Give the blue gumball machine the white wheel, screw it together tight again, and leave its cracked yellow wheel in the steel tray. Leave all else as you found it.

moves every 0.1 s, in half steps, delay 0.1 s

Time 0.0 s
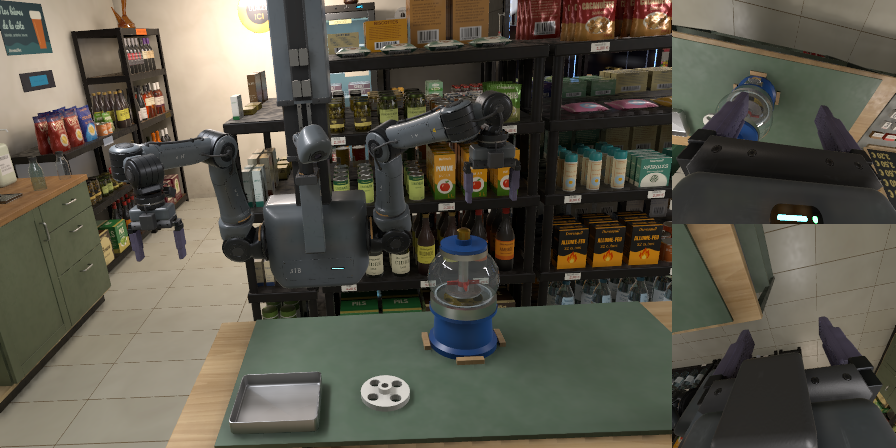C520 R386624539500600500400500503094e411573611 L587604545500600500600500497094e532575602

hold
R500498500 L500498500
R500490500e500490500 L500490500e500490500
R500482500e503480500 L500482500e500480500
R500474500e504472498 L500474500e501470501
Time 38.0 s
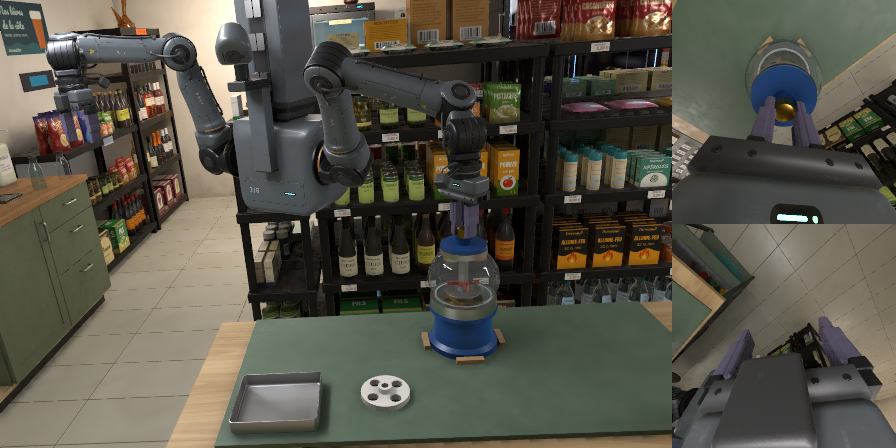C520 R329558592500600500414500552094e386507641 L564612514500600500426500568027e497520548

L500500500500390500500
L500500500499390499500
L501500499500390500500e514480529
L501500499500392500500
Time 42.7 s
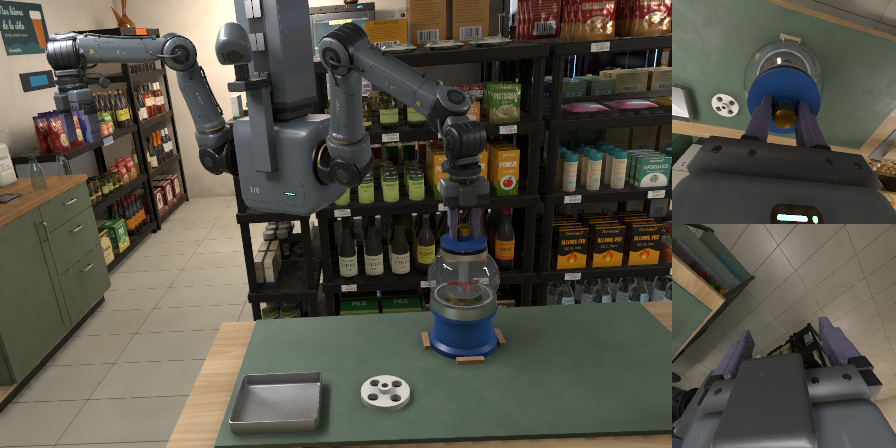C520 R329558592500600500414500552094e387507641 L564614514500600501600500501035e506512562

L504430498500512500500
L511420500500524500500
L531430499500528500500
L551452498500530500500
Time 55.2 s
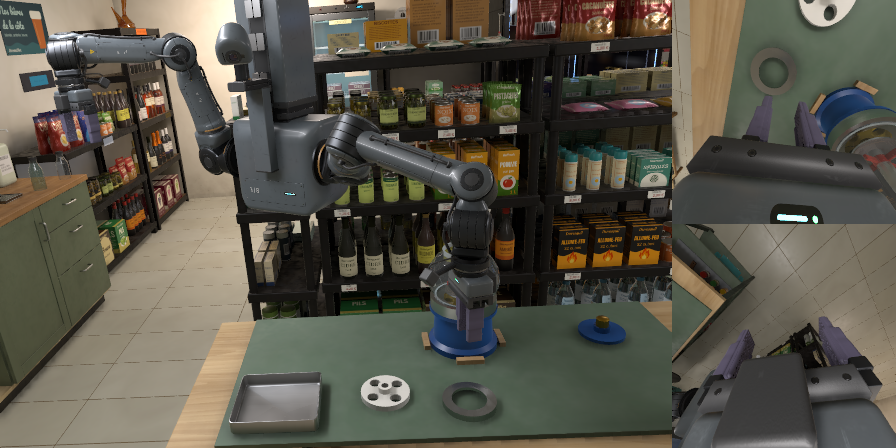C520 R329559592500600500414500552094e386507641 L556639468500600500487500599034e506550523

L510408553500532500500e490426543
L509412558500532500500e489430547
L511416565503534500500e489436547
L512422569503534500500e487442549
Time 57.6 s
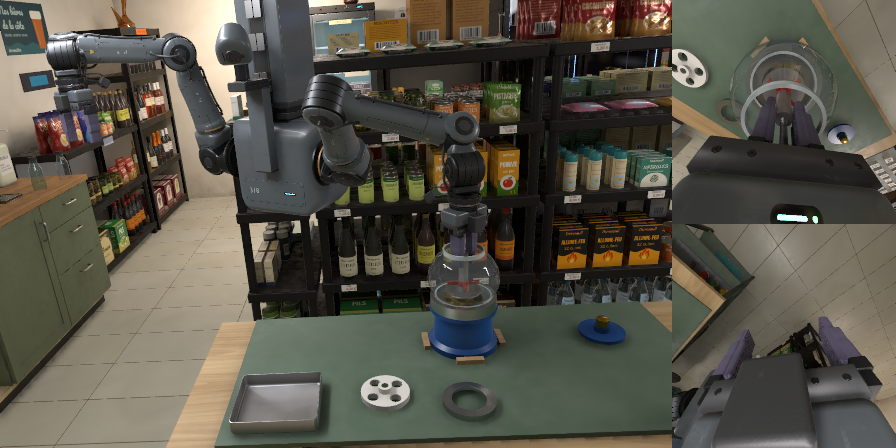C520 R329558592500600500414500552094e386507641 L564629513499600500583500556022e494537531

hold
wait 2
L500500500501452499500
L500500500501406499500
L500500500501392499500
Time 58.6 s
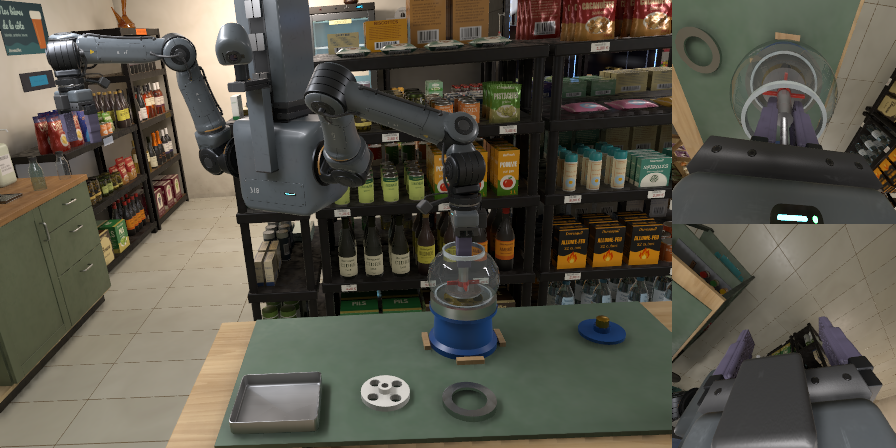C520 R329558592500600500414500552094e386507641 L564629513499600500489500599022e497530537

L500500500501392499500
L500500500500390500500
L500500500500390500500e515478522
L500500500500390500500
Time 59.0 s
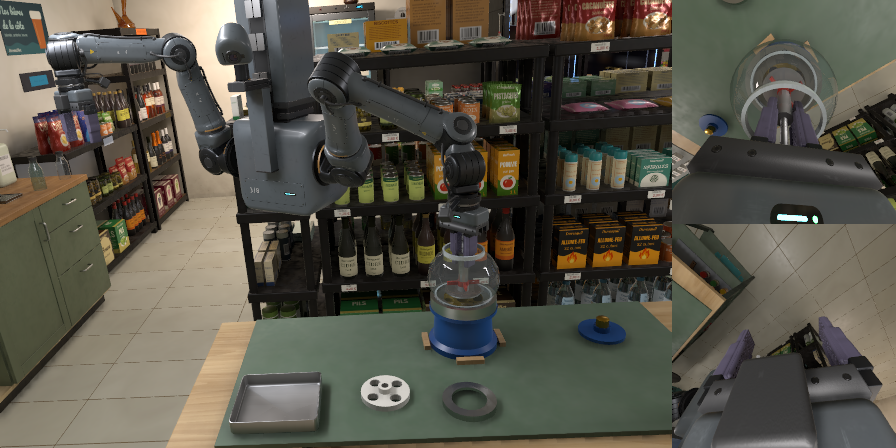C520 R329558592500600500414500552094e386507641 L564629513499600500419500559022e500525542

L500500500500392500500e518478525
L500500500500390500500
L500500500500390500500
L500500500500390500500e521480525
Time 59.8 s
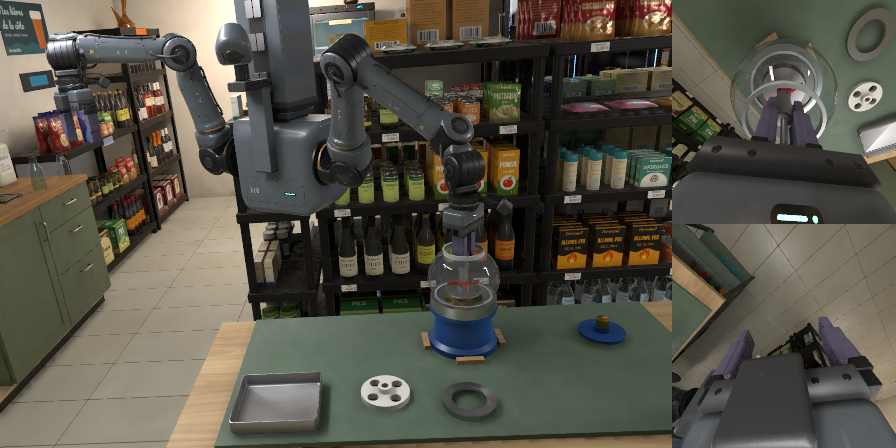C520 R329558592500600500414500552094e386507641 L564629513500600500441500420021e507518551

L500500500500390500500
L500500500500390500500e500498500
L500500500500390500500e497500497
L500500500501392499500e497502497
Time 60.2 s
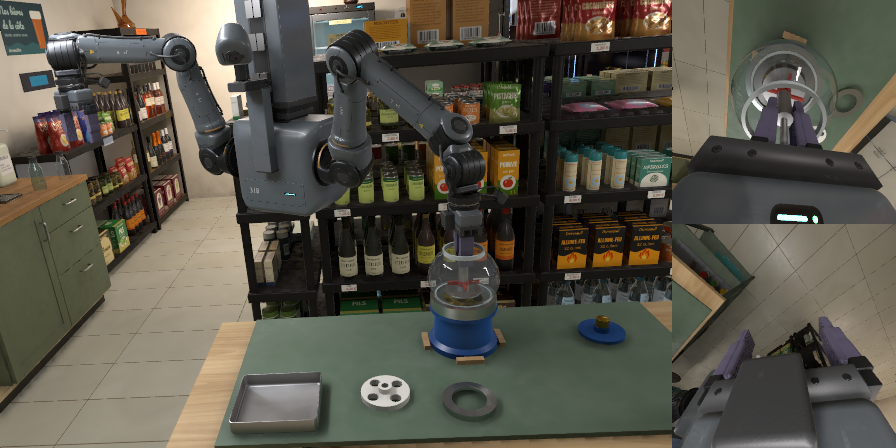C520 R329558592500600500414500552094e386507641 L564629513500600500520500402021e509516553

L500500500501392499500e503498503
L500500500501390499500e500500500
L500500500501398499511
L500500500501436499500
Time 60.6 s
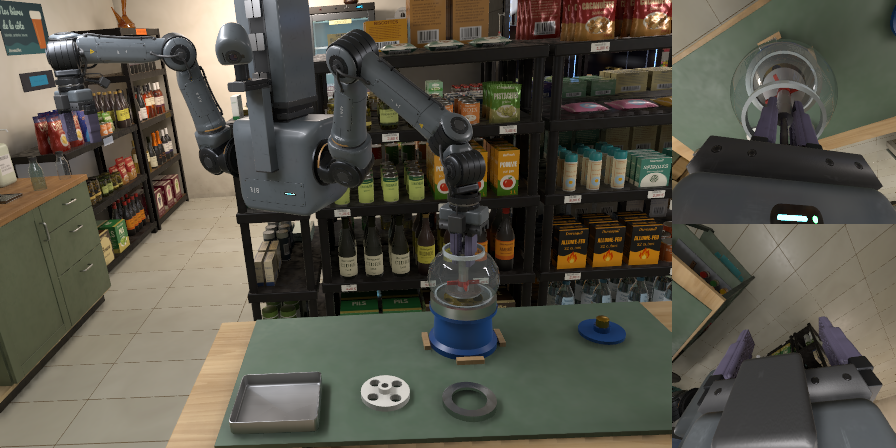C520 R329558592500600500414500552094e386507641 L564629513500600500586500449021e510516553

hold
hold
L500500500500500500500
hold
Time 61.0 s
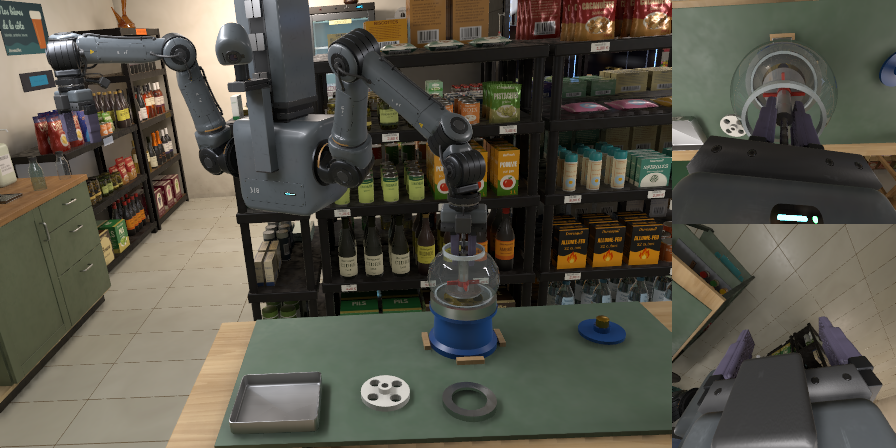C520 R329558592500600500414500552094e386507641 L564629513500600500597500475031e511516555

hold
hold
L500500500500546500500
L500500500500594500500
L501500499500610500500
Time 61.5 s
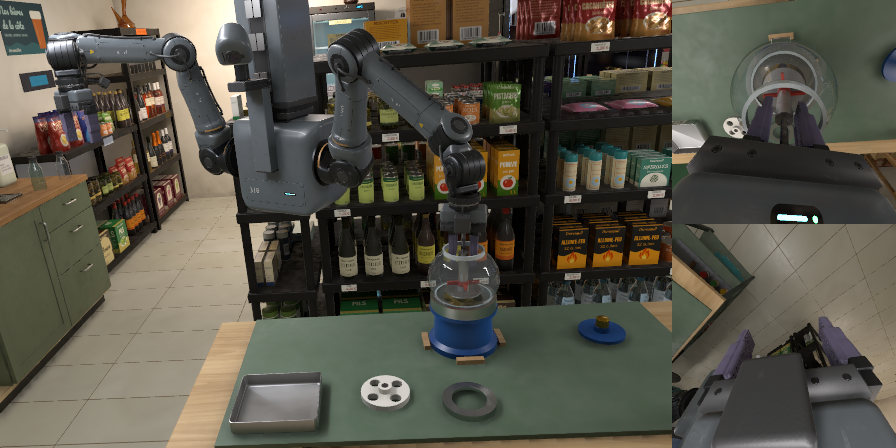C520 R329558592500600500414500552094e386507641 L564629513500600500592500462032e510516554

L501500499500610500500
L500500500500608500500
L500500500500608500500
L500500500500610500500e481516479
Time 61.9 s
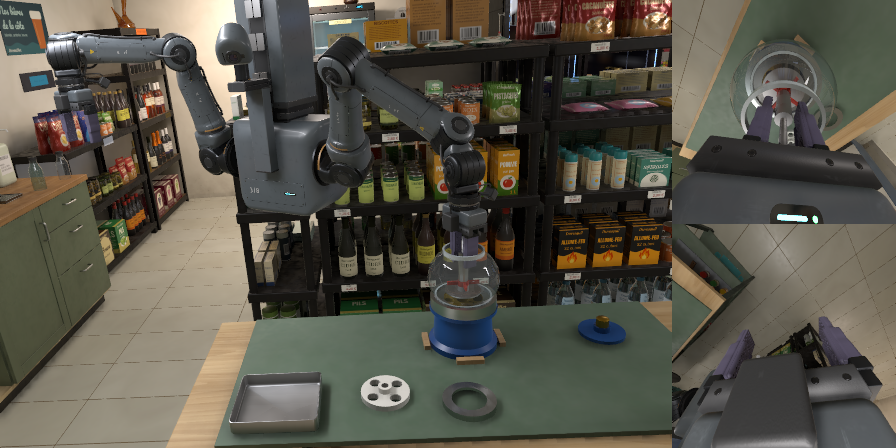C520 R329558592500600500414500552094e386507641 L564629513500600500534500406032e504520548

L500500500500610500500
L500500500500610500500
L500500500500610500500
L500500500500610500500e488520481
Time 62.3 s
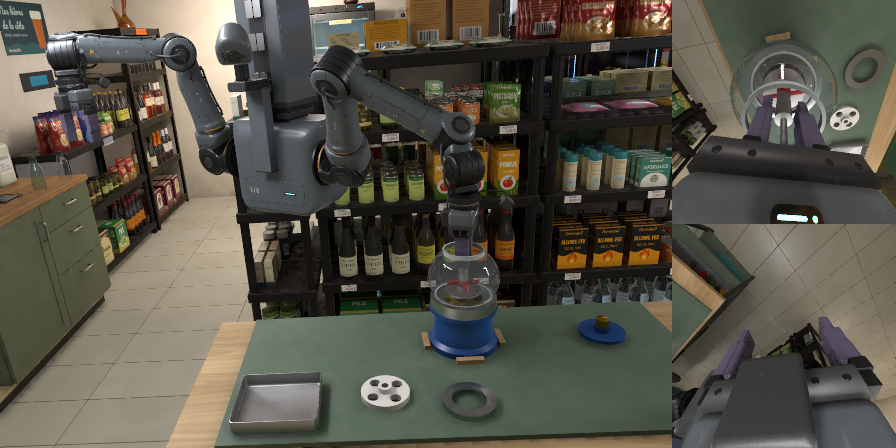C520 R329558592500600500414500552094e386507641 L564629513500600500453500412032e500525542

L500500500500608500500
L500500500500608500500
L500500500501610501500
L500500500501610501500e492522482
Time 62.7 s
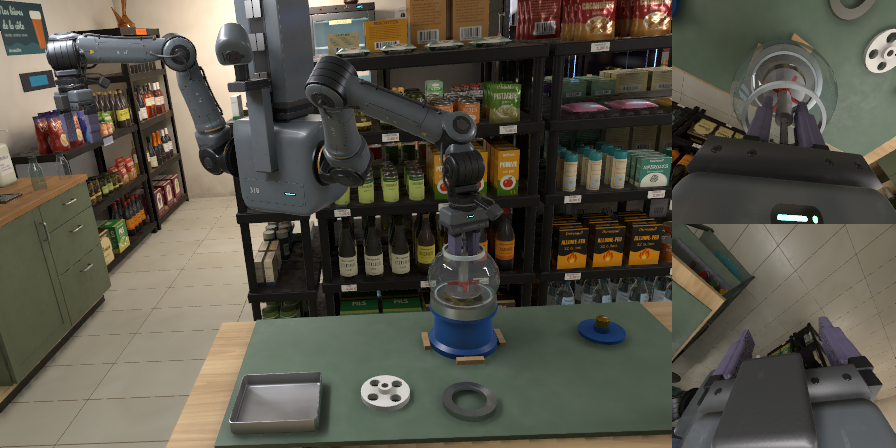C520 R329558592500600500414500552094e386507641 L564629513500600499403500476032e497530538

L500500500500610500500
L500500500500610500500
L500500500500610500500e494520483
L501502501501610501500
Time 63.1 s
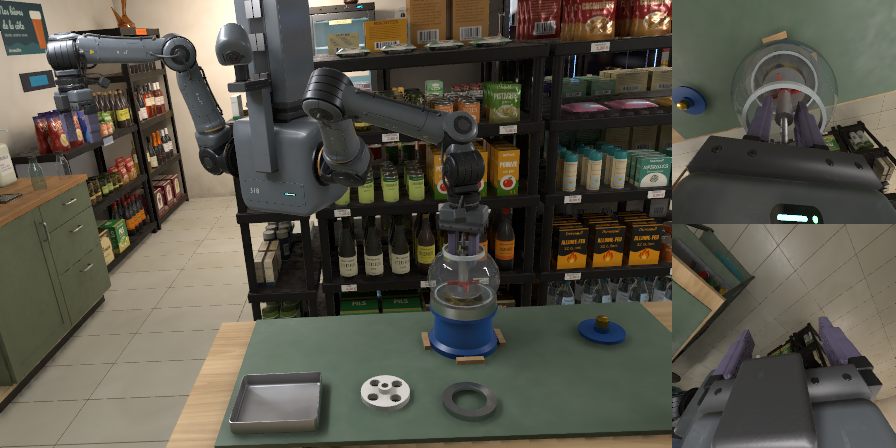C520 R329558592500600500414500552094e386507641 L564629513500600500424500565032e494536532

L499502501501608501500
L500500500500608500500e497516489
L500500500500610500500e501498501
L500500500501610501500
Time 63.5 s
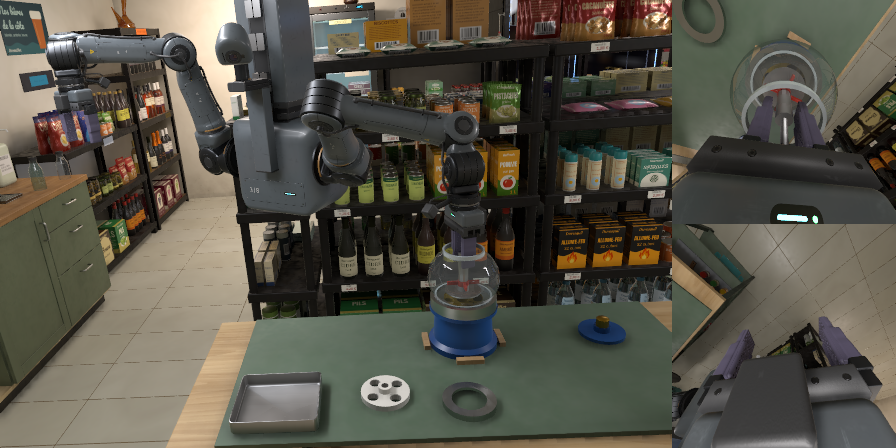C520 R329558592500600500414500552094e386507641 L564629513500600500486500599032e493539530

L500500500501610501500e503496503
L501500501500610500500e502496504
L500500500500602500478
L500500500500560500500
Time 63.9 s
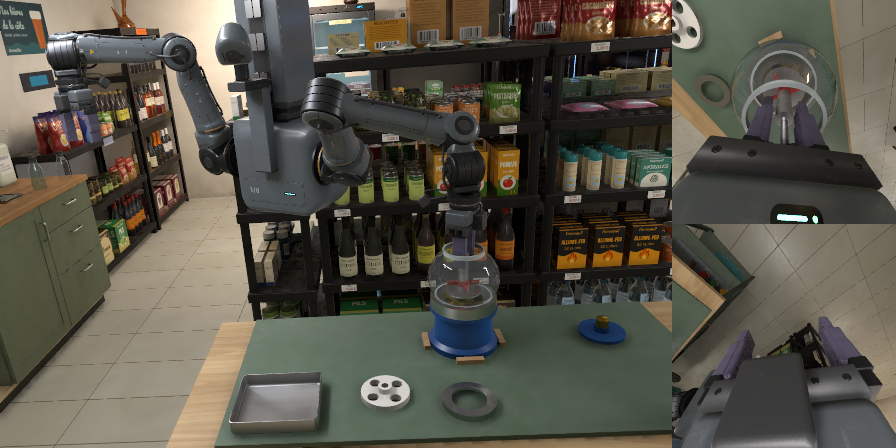C520 R329558592500600500414500552094e386507641 L564629513500600500564500577032e494539530

L500500500500514500500
hold
hold
hold
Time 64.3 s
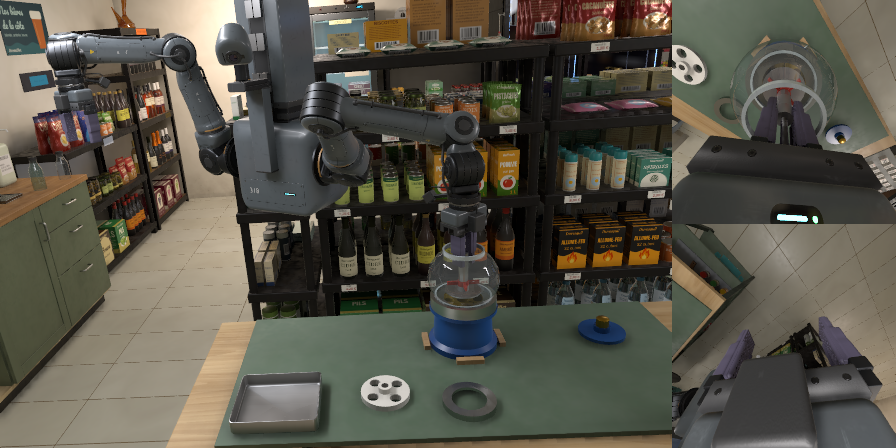C520 R329558592500600500414500552094e386507642 L564629513500600500581500558022e493541529

hold
L500500500500454500500
L500500500500406500500e508476515
L500500500500392500500
L500500500500392500500
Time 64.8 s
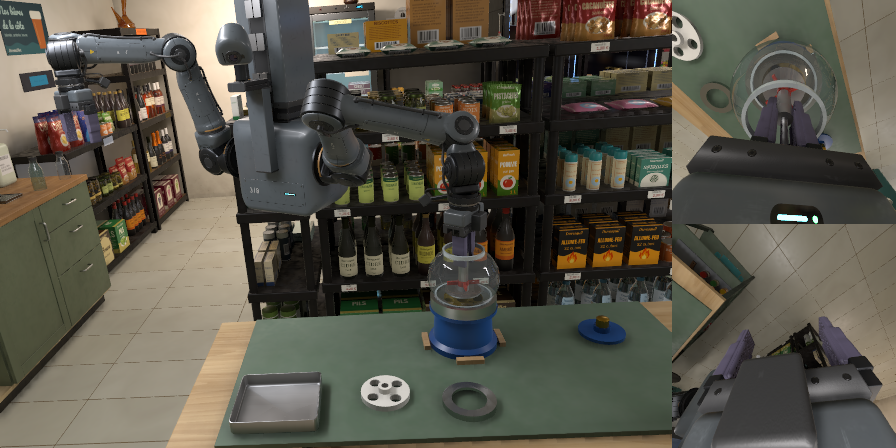C520 R329558592500600500414500552094e386507641 L564629513500600500556500583022e494538531

L500500500500390500500e509474520
L500500500500390500500
L500500500500390500500
L500500500500390500500e511474521
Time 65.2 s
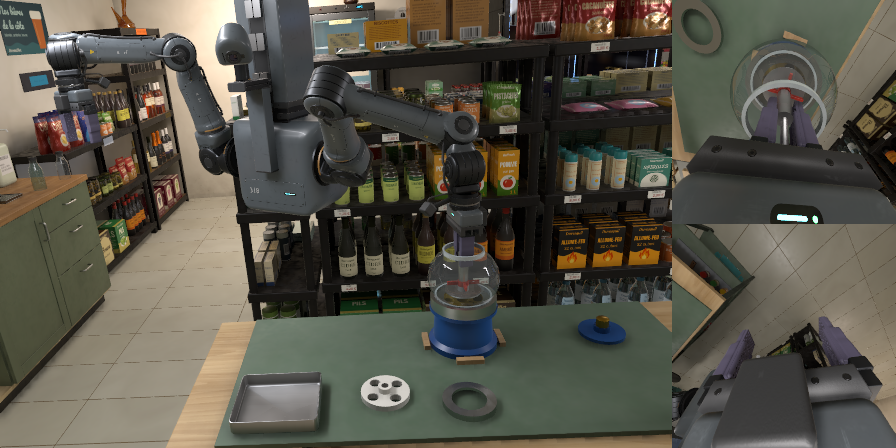C520 R329558592500600500414500552094e386507641 L564629513500600500477500597022e496533535

L500500500500390500500
L500500500500392500500
L500500500500392500500e514476524
L501500499500390500500
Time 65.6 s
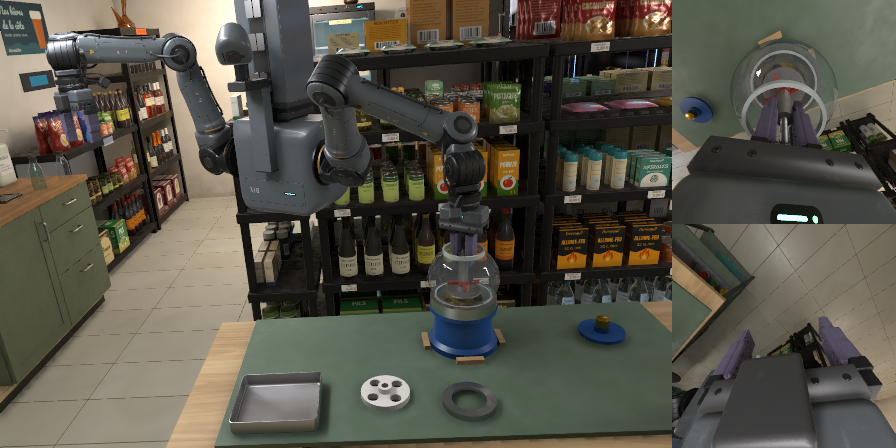C520 R329558592500600500414500552094e386507641 L564629514499600500413500549022e498528539

L501500499500390500500
L501500499499390499500e515478525
L501500499499390499500
L501500499500390500500
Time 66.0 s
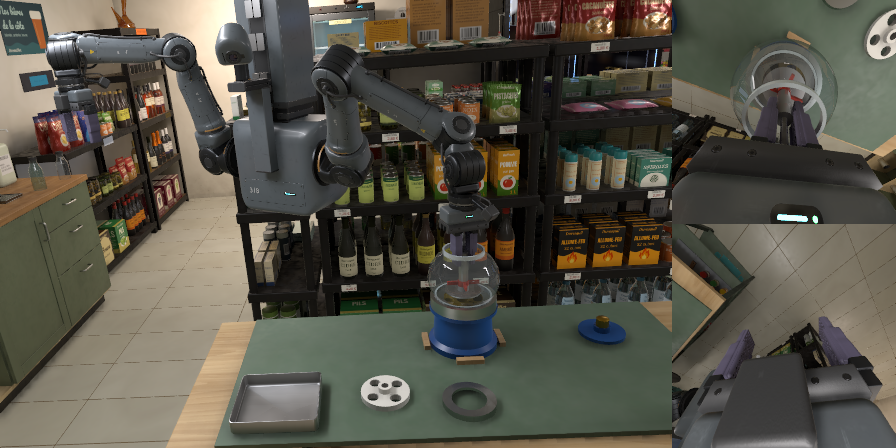C520 R329558592500600500414500552094e386507641 L564629514500600500405500468022e502523545

L501500499500390500500e519480523
L501500499500390500500
L501500499500392500500
L501500499500392500500e522484526
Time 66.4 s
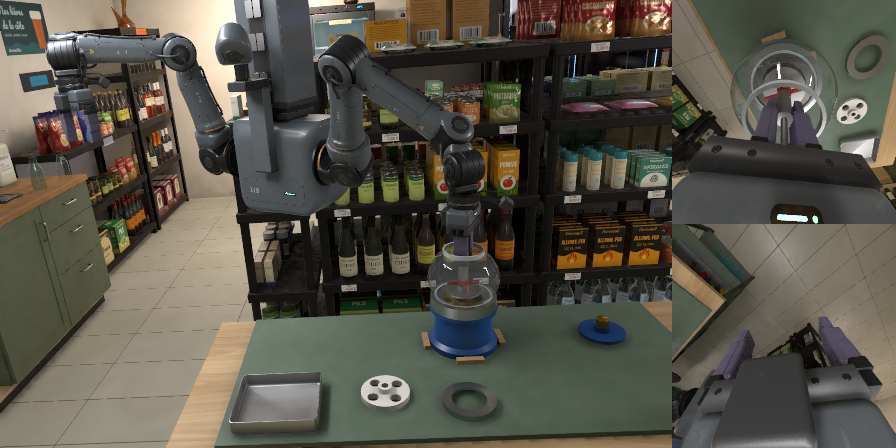C520 R329558592500600500414500552094e386507641 L564629513500600500461500408022e506519550

L501500499501390499500e516490518
L501500499501390499500e507496507
L501500499500390500500e497500497
L501500501500390500500e496502496
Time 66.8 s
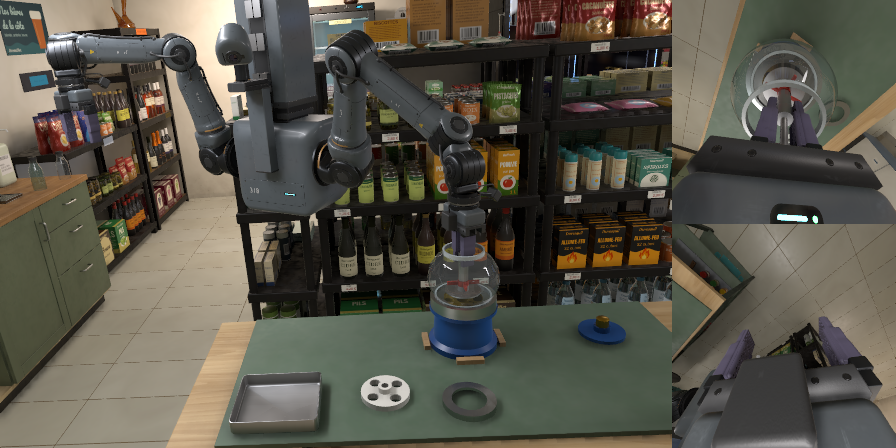C520 R329558592500600500414500552094e386507642 L564629513500600500541500409022e510516554

L501500501501392499500e497502497
L500500500501400499511
L500500500501436499500
hold
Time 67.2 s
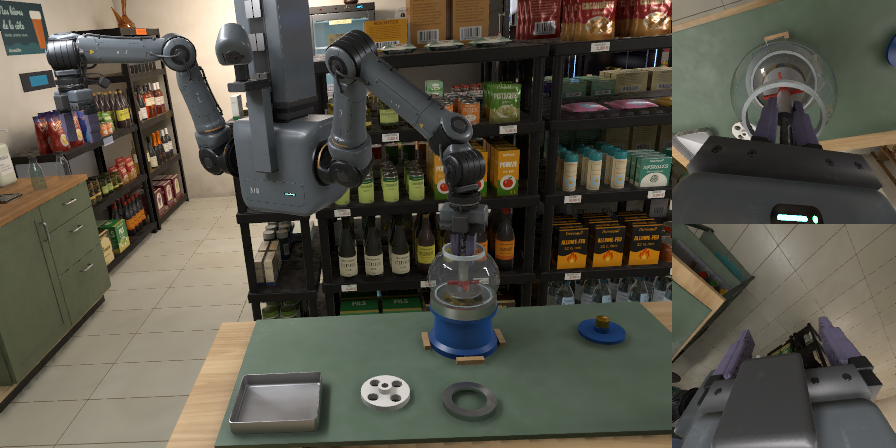C520 R329558592500600500414500552094e386507642 L564629513500600500594500467022e510516554

hold
L501500501500500500500
hold
L500500500
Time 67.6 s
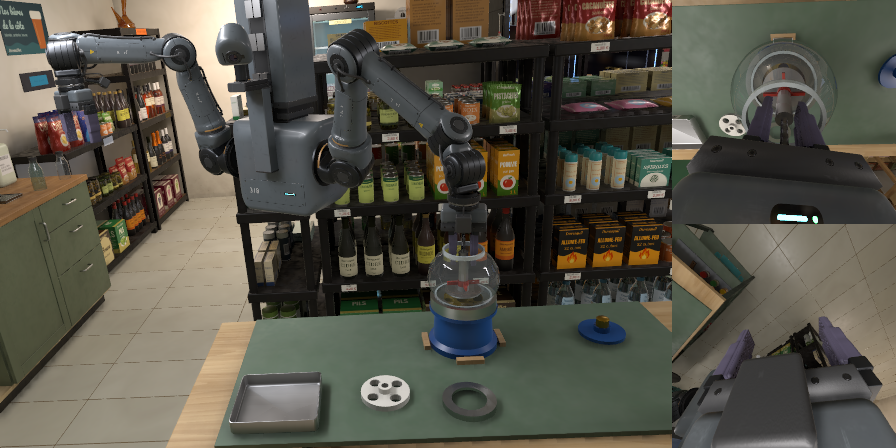C520 R329558592500600500414500552094e386507642 L564629513500600500597500477033e510516555

hold
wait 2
L500500500500546500500
L500500500500592500500
L500500500500608500500
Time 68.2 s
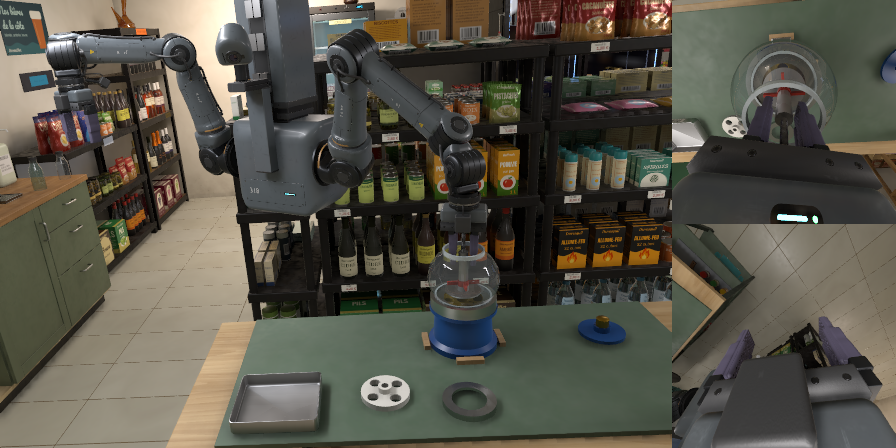C520 R329558592500600500414500552094e386507642 L564629514500600500589500454033e508517552

L501500499500610500500
L500500500500610500500
L500500500500610500500
L500500500500610500500e482518478
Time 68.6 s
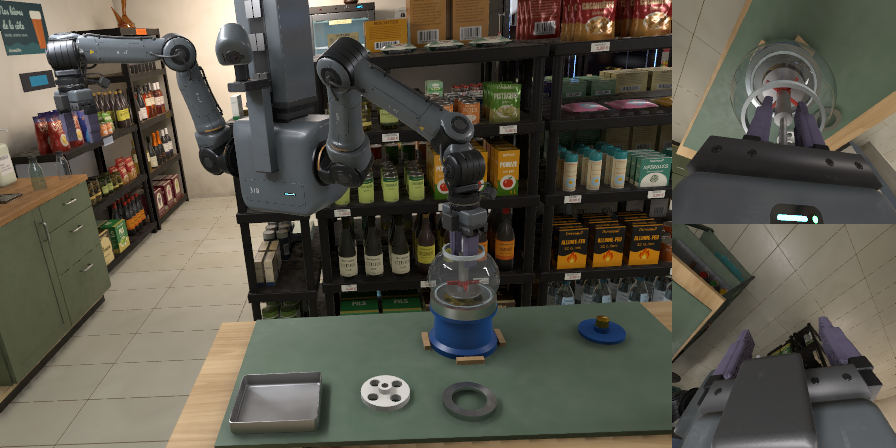C520 R329558592500600500414500552094e386507642 L564629513500600500536500407033e504520547

L500500500500610500500
L500500500500610500500
L500500500500608500500
L500500500500608500500e491518480
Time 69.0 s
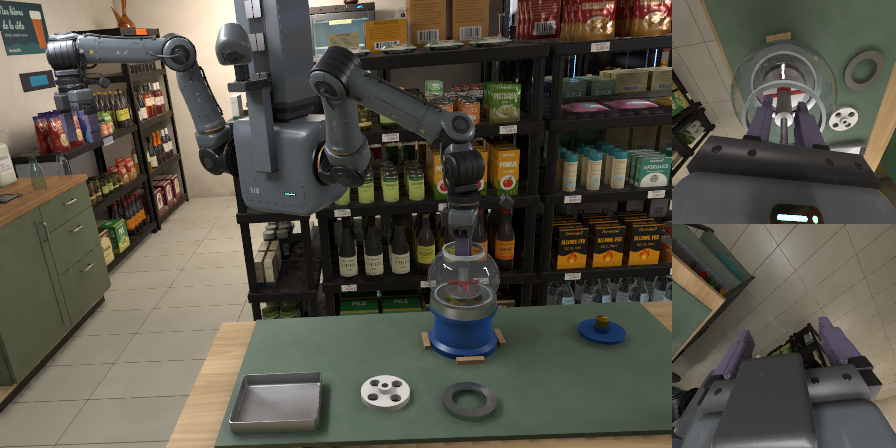C520 R329558592500600500414500552094e386507641 L564629513500600500454500411033e500525542

L500500500501610501500
L500500500501610501500
L500502500500610500500
L500500500500610500500e491522483
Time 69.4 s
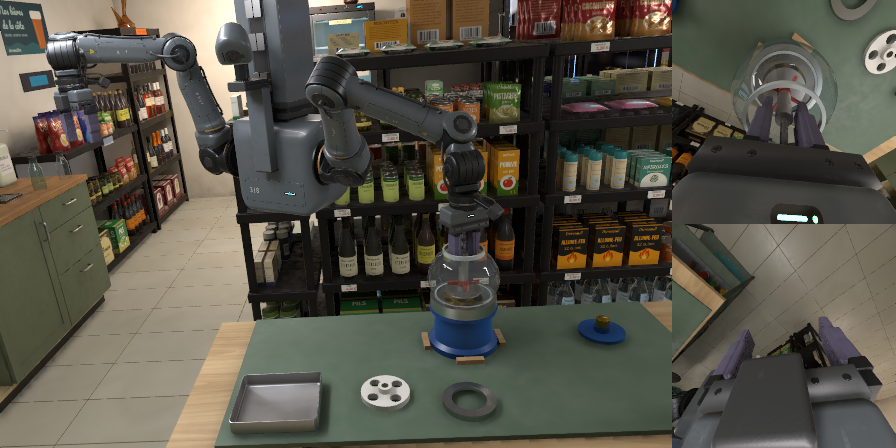C520 R329558592500600500414500552094e387507641 L564629513500600500401500484033e496531536

L500500500500610500500
L500500500499610501500
L500500500501610501500
L500500500501608501500e497522483
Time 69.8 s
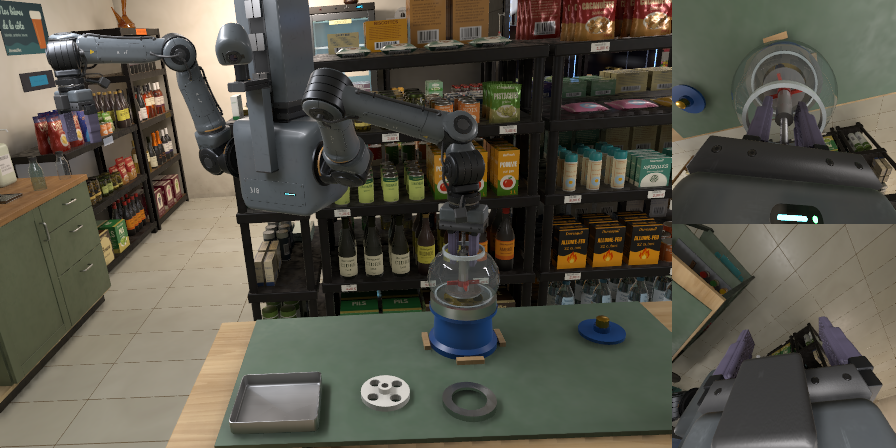C520 R329558592500600500414500552094e386507641 L564629513500600499423500563033e494537532

L500502500500608500500
L500500500500610500500e498506496
L499500501501610501500e503496503
L500500500501610501500e501500499
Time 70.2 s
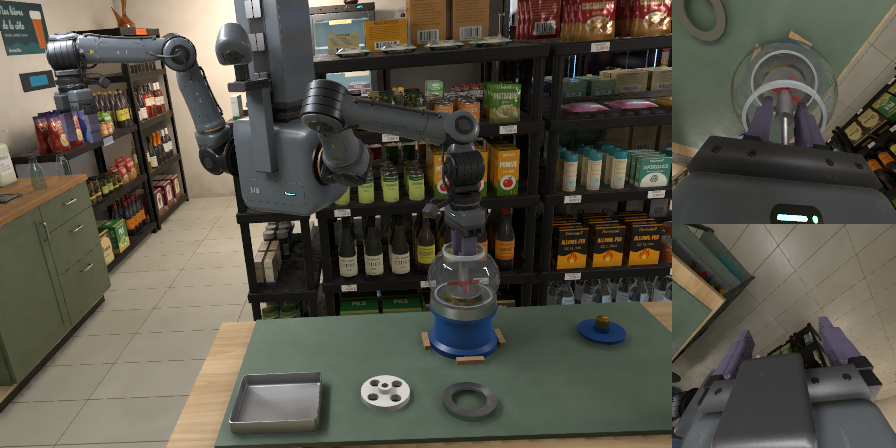C520 R329558592500600500414500552094e386507641 L564629513500600500495500600033e494539530

L500500500500610500500e501498501
L500500500500610500500
L500500500500602500478e497514492
L500500500500560500500
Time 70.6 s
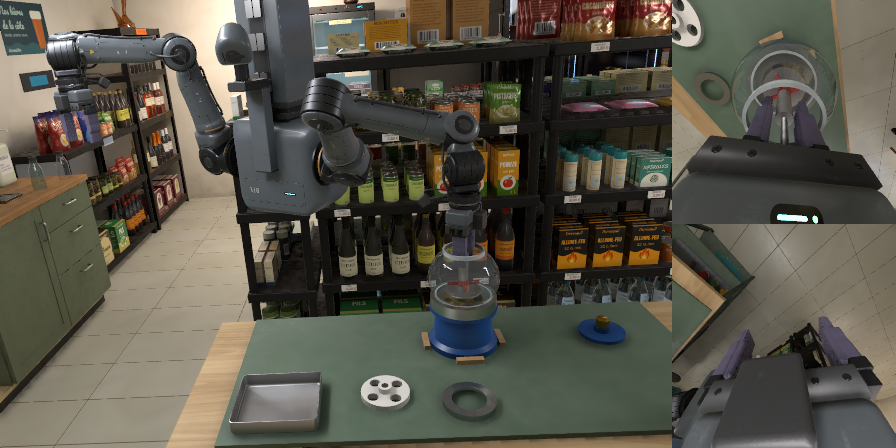C520 R329558592500600500414500552094e386507641 L564629513500600500570500571033e493540529

L500500500500514500500
hold
hold
hold
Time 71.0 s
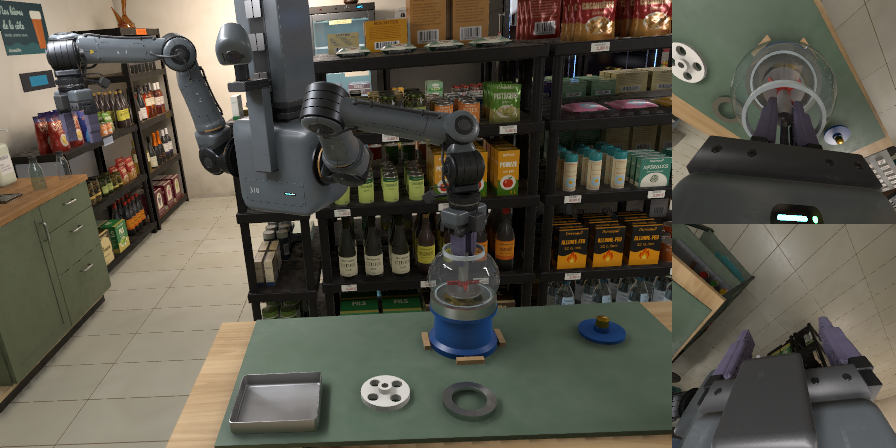C520 R329558592500600500414500552094e386507641 L564629513500600500580500560022e493541529

hold
L500500500500454500500
L500500500500408500500
L500500500500392500500e509474517
L500500500500390500500
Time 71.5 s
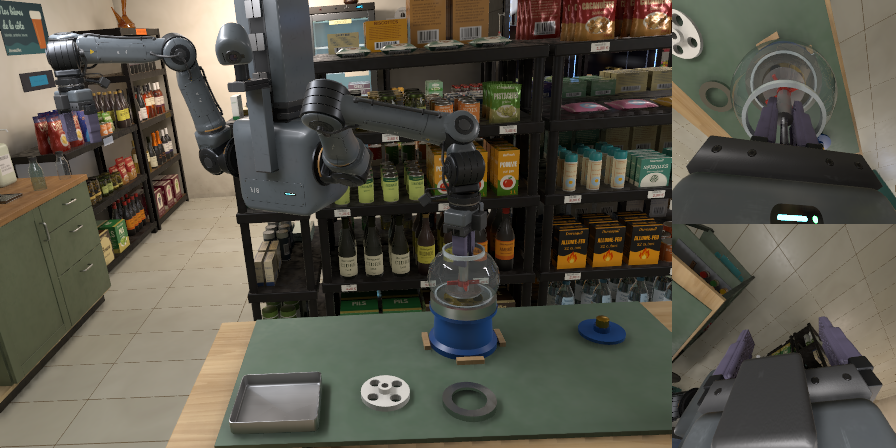C520 R329558592500600500414500552094e386507641 L564629513500600500546500589022e494537531

L500500500500390500500
L500500500500390500500e511474521
L500500500500390500500
L500500500500390500500
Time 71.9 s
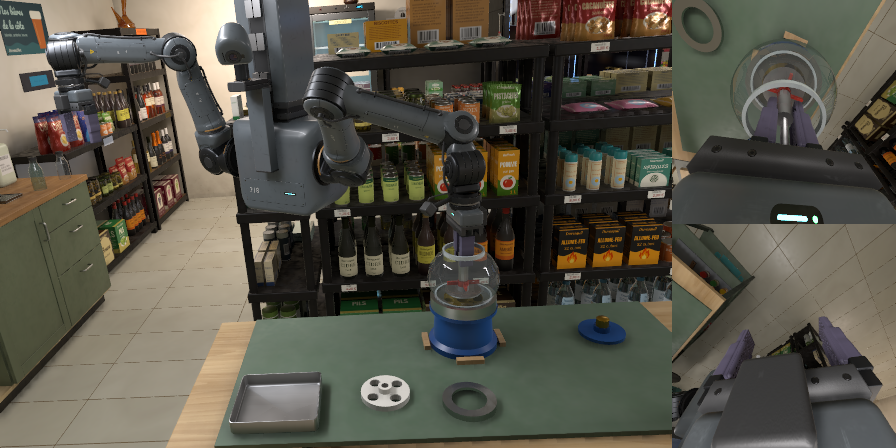C520 R329558592500600500414500552094e386507641 L564629513499600500475500597022e496533534

L500500500500390500500e511476521
L500500500500390500500
L500500500500392500500e514476524
L500500500500392500500
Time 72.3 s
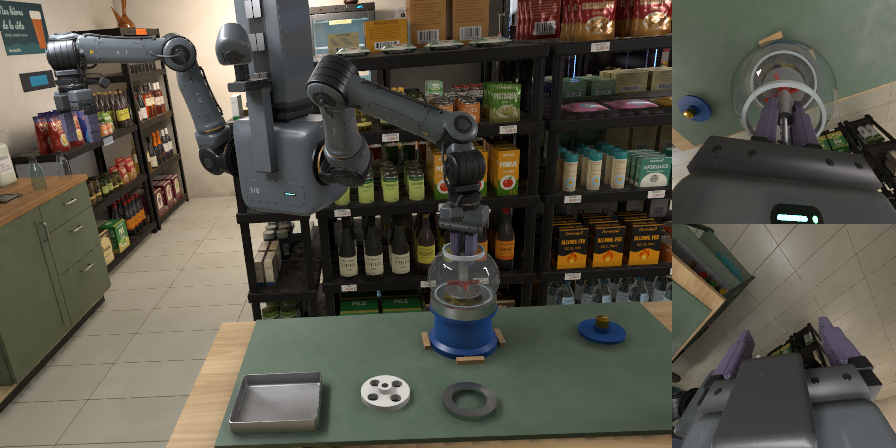C520 R329558592500600500414500552094e386507641 L564629513499600500407499537022e499527540

L501500499500390500500
L501500499501390499500e515476525
L501500499501390499500
L501500499500390500500
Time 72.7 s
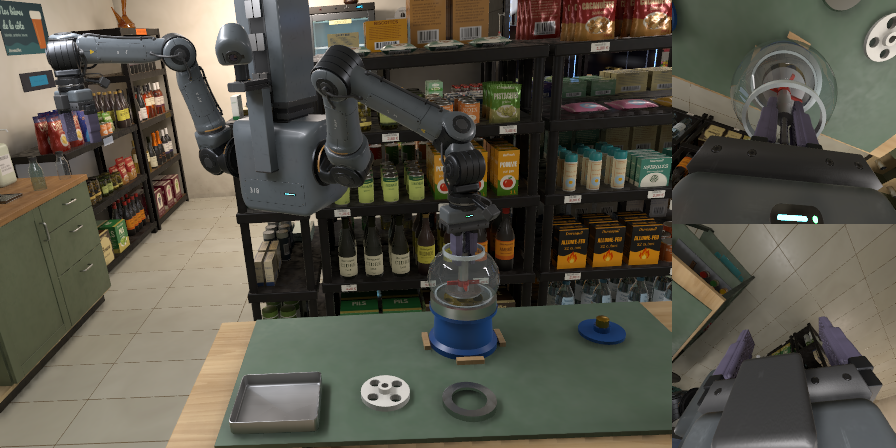C520 R329558592500600500414500552094e386507642 L564629513500600500406500466022e502523544

L501500499499390499500
L501500499500390500500
L501500499500392500500e522482526
L501500499501392499500
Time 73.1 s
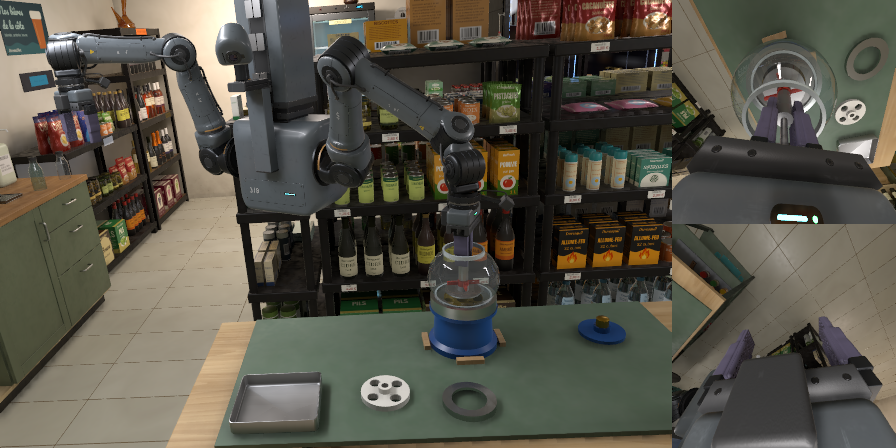C520 R329558592500600500414500552094e386507642 L564629513500600500472500404022e507518551

L500500500501390499500
L500500500500390500500e509494508
L500500500500390500500e497500497
L500500500501390499500e499500499
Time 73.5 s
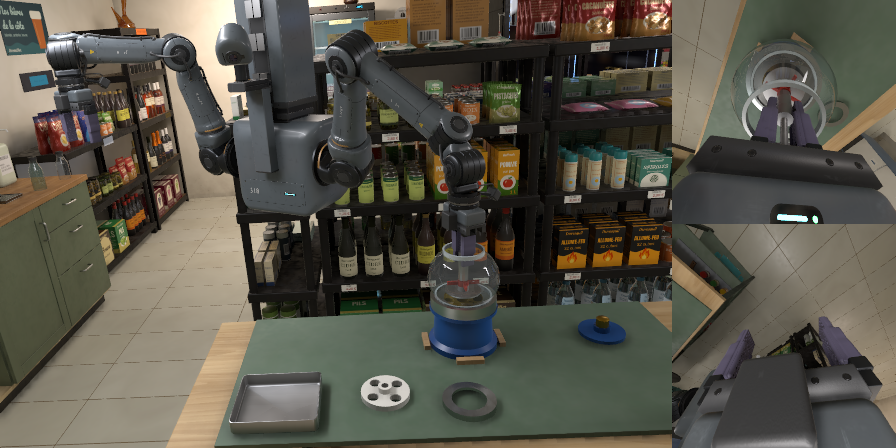C520 R329558592500600500414500552094e386507642 L564629513500600500543500410022e509516554

L500500500500390500500e497502497
L500500500500398500511
L500500500501438499500
L500500500500478500500
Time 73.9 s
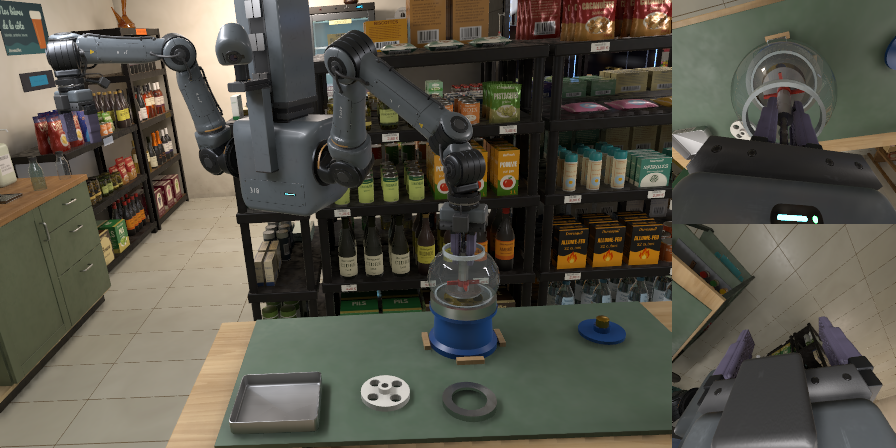C520 R329558592500600500414500552094e386507641 L564629513500600500595500470022e509516554

hold
hold
hold
hold
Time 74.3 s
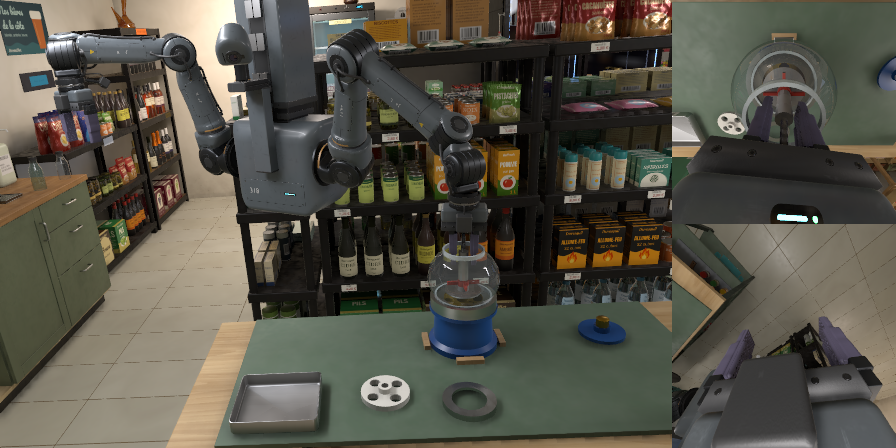C520 R329558592500600500414500552094e386507642 L564629513500600500598500479033e510516554

hold
L500500500500548500500
L500500500500594500500
L501500499500608500500
L501500499500608500500
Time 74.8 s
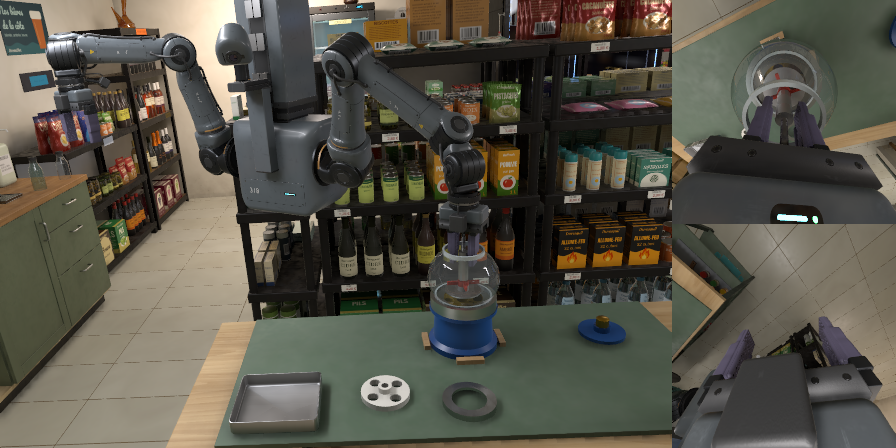C520 R329558592500600500414500552094e386507642 L564629513500600500579500438033e507517552

L500500500500610500500
L499500501500610500500
L501500501500610500500e482516478
L500500500500610500500
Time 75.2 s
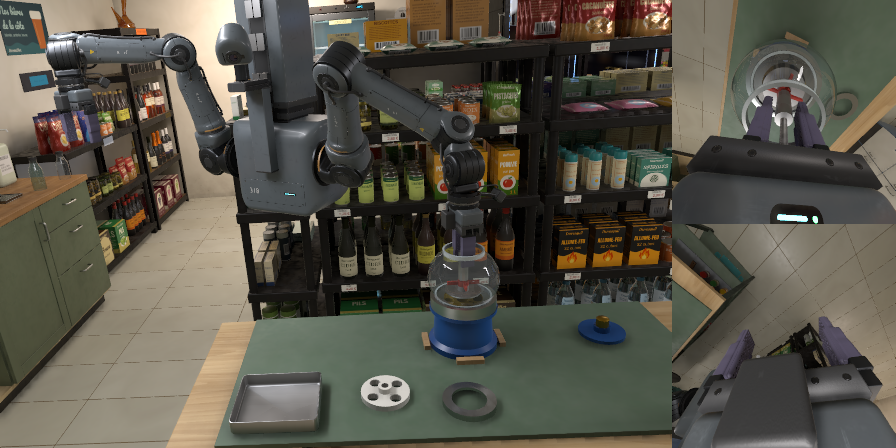C520 R329558592500600500414500552094e386507641 L564629513500600500507500400033e502522546

L500500500500608500500
L500500500500608500500
L500500500500610500500e488520481
L500500500500610500500
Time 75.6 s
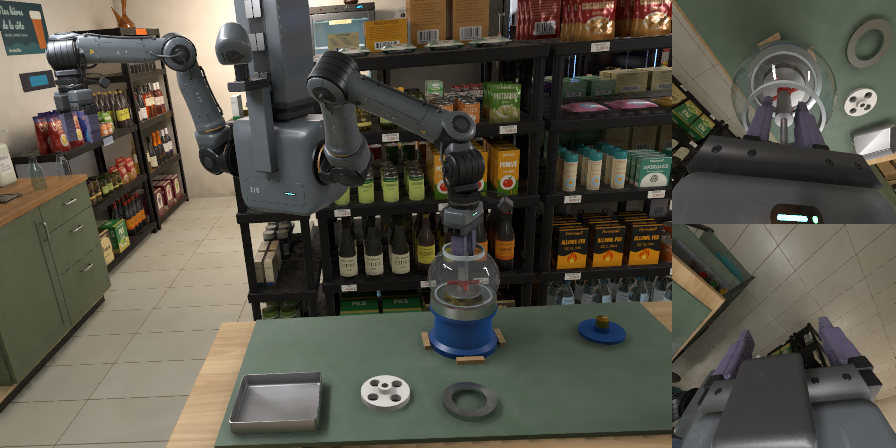C520 R329558592500600500414500552094e386507641 L564629513500600500423500436033e498527539

L500500500500610500500
L500500500501610501500
L500500500501610501500e494522483
L500500500500610500500
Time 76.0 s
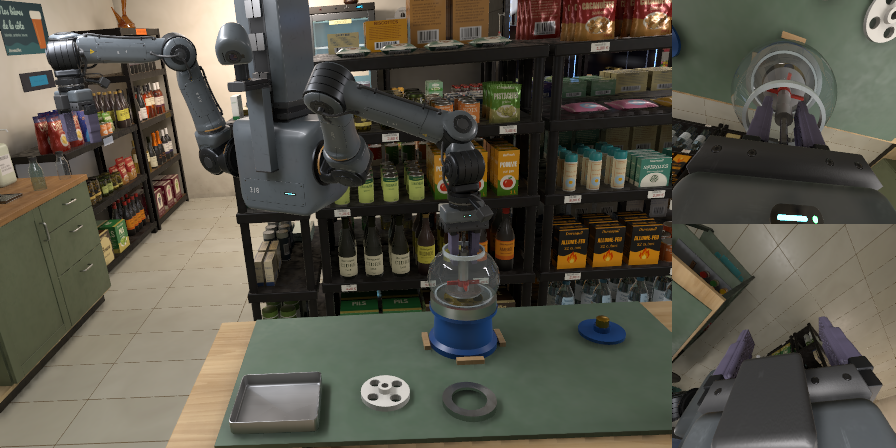C520 R329558592500600500414500552094e386507641 L564628513500600500401500514033e496533535

L500500500500608500500
L500500500500608500500
L500502500501610501500e498520484
L500500500501610501500
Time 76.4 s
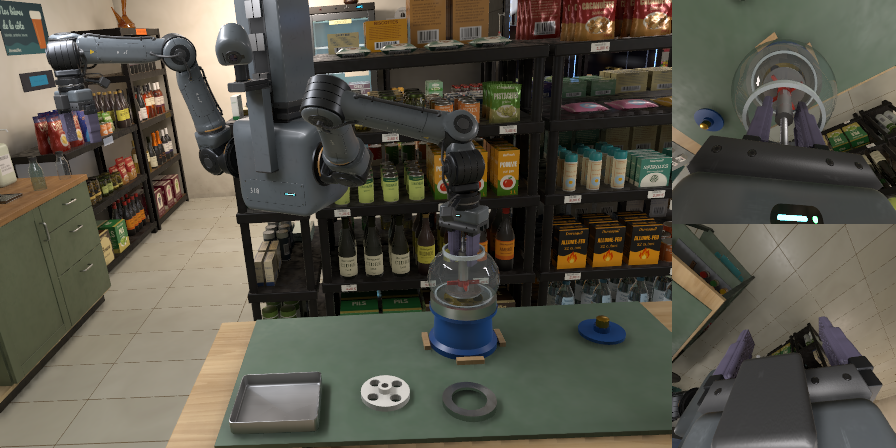C520 R329558592500600500414500552094e386507642 L564629513500600500436500576033e494537532

L501500501500610500500e501502499
L500500500500610500500e501498501
L500500500501610501500e501496501
L500500500501600501478e503496503
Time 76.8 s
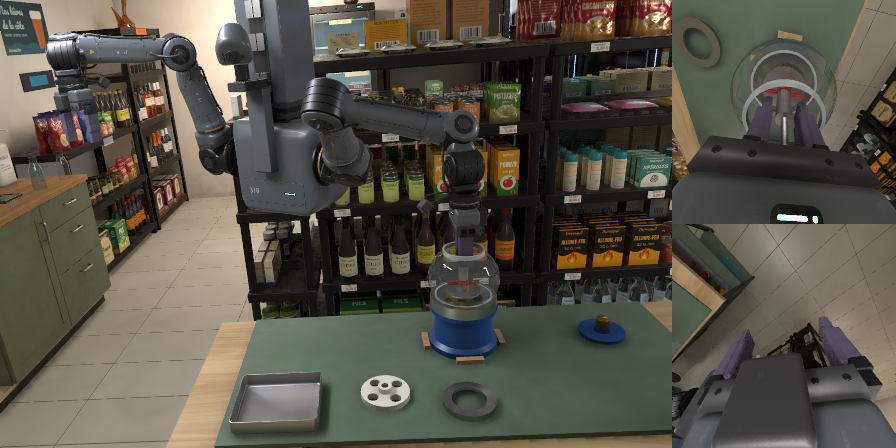C520 R329558592500600500414500552094e386507641 L564628513500600500514500599033e493539531

L500500500500558500500
L500500500500516500500
hold
hold
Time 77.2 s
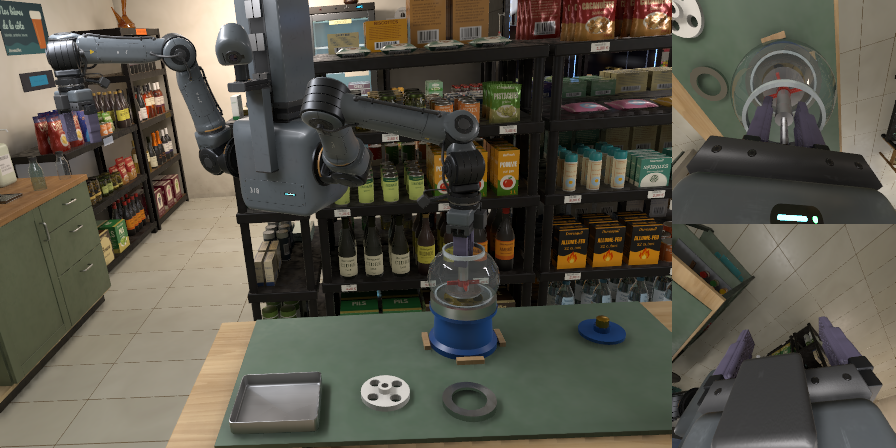C520 R329558592500600500414500552094e386507642 L564629513500600501548500588022e494539531

hold
L500500500500498500500
hold
hold
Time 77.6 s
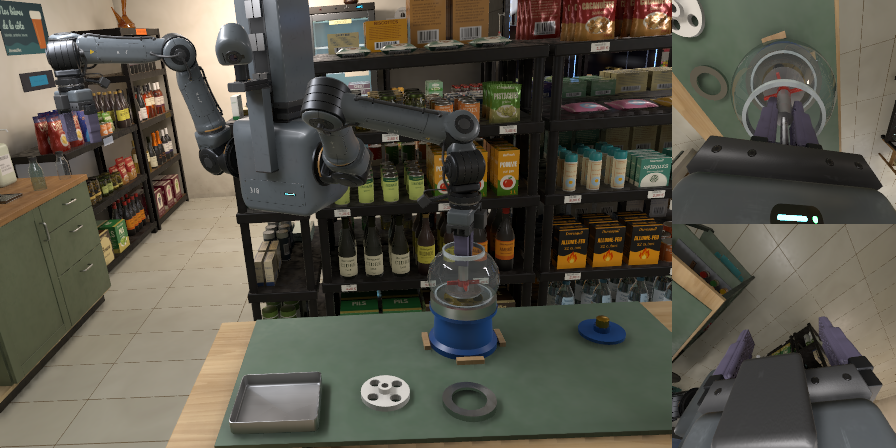C520 R329558592500600500414500552094e386507642 L564629513500600500547500588022e494538531

L500500500500454500500
L500500500500408500500e508476515
L500500500500392500500
L500500500500390500500
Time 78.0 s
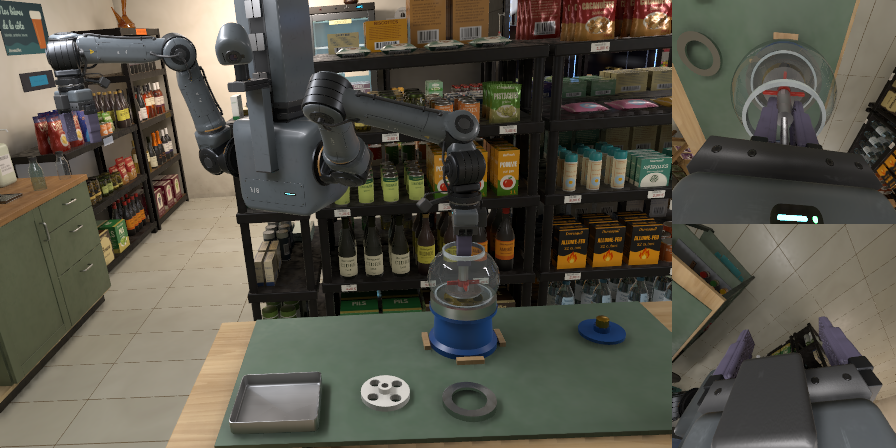C520 R329558592500600500414500552094e386507641 L564628513499600500504500600022e495536532

L500500500500390500500e508476521
L500500500500392500500
L500500500500392500500
L500500500501390499500e509474522
